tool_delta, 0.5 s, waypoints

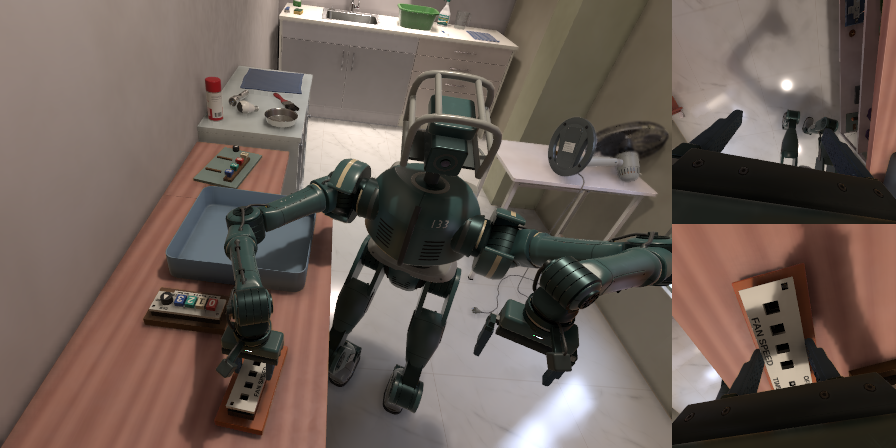R -85 764 446, 0 100 0, -99 0 17, 56. L 385 585 386, 0 100 0, -91 0 42, 110. Base. Camera 1630, 7 62 78, 99 -12 0

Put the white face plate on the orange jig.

R500501503500500500490 L500500500 B501500500
